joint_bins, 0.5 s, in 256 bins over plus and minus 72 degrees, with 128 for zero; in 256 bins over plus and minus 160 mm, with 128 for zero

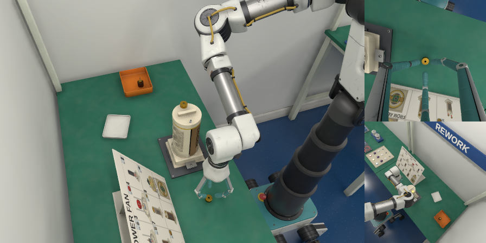R joints 68 18 -108 102 63 -72 15, 456 41 58, 1 0 -100, 23 97 0, 32, tips 0 -22 200, 20 12 200, -20 11 199. Torso joints 533. Base. Camera 701 428 979, -20 -60 -78, -96 29 3

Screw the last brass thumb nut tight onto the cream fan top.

122 125 126 119 124 133 126 48 128 128 128 128 128 128 128 128 128 128 128 128 128
